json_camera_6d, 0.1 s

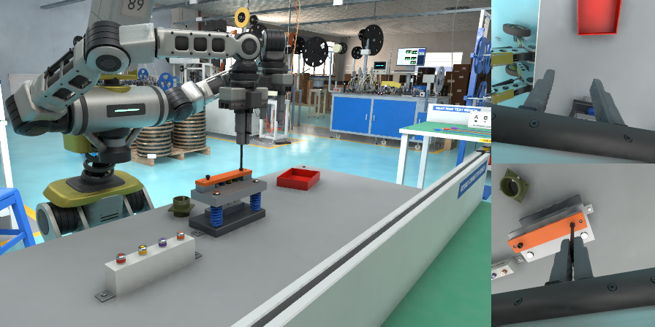R -6 -58 880, -2 97 24, 76 -14 63, 5. L 75 -139 1090, -2 97 23, 76 17 -63, 50. Base. Camera 1143, 2 -97 -24
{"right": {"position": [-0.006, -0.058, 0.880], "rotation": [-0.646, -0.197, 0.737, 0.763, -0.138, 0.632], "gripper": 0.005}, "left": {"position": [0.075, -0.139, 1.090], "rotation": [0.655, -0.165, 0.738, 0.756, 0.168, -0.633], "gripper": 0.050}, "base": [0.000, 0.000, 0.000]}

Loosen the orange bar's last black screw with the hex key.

{"right": {"position": [-0.005, -0.058, 0.882], "rotation": [-0.897, -0.126, 0.424, 0.442, -0.204, 0.874], "gripper": 0.000}, "left": {"position": [0.075, -0.139, 1.090], "rotation": [0.655, -0.165, 0.738, 0.756, 0.168, -0.633], "gripper": 0.050}, "base": [0.000, 0.000, 0.000]}
